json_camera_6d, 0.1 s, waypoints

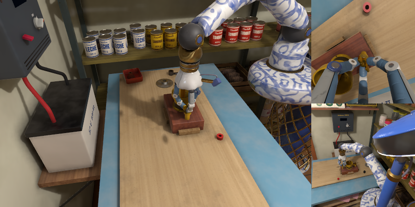R 113 9 766, 5 80 59, -79 39 -47, 12, tips 0 -15 147, 14 9 146, -10 6 146. Base. Camera 593, -5 -80 -60
{"arm": {"position": [0.113, 0.009, 0.766], "rotation": [0.614, 0.446, -0.652, -0.788, 0.395, -0.472], "gripper": 0.012, "thumb": [0.000, -0.015, 0.147], "index": [0.014, 0.009, 0.146], "middle": [-0.010, 0.006, 0.146]}, "base": [0.000, 0.000, 0.000]}

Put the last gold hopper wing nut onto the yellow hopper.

{"arm": {"position": [0.113, 0.015, 0.770], "rotation": [0.614, 0.446, -0.652, -0.788, 0.395, -0.472], "gripper": 0.000, "thumb": [0.000, -0.007, 0.143], "index": [0.005, 0.003, 0.141], "middle": [-0.003, 0.002, 0.143]}, "base": [0.000, 0.000, 0.000]}
